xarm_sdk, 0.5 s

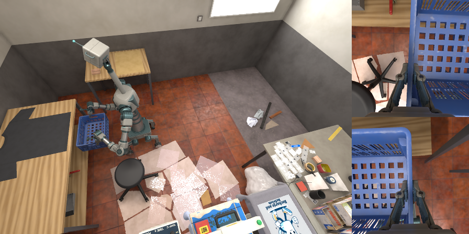R 526 -158 396, 37 -3 -93, -8 -100 0, 10. L 464 239 385, 34 -2 -94, -8 -100 -1, 10. Base. Camera -74 1157 2041, -21 -50 -84, -95 32 5
right.set_servo_cartesian([525.6, -158.2, 395.8, -180.0, -21.7, -4.4])
right.set_gripper_position(86)
left.set_servo_cartesian([463.6, 238.9, 385.3, -179.6, -20.1, -4.6])
left.set_gripper_position(86)
base.move(0.0, 0.0, 0.0)

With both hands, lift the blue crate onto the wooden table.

right.set_servo_cartesian([523.9, -156.1, 442.8, -179.7, -21.8, -4.1])
right.set_gripper_position(1)
left.set_servo_cartesian([463.2, 238.0, 434.0, -180.0, -20.4, -3.4])
left.set_gripper_position(1)
base.move(-0.1, 0.0, 0.0)
